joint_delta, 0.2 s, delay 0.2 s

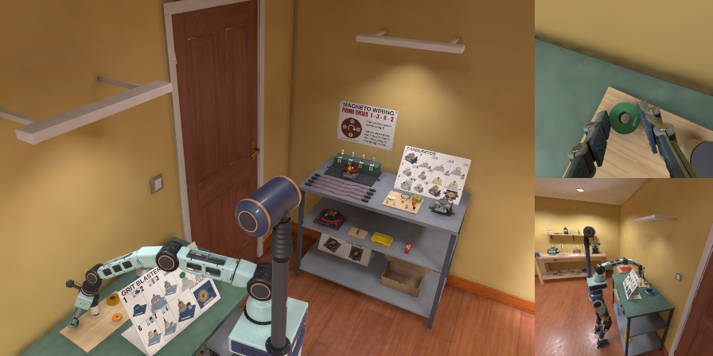R joints -9 76 5 43 7 33 -22, 822 189 877, 44 22 -87, 45 -89 0, 40. Torso joints 429. Base. Camera -415 1130 2307, 32 -82 -48, -93 -37 1

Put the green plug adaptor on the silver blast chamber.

R500473499514499515504491 B500500500
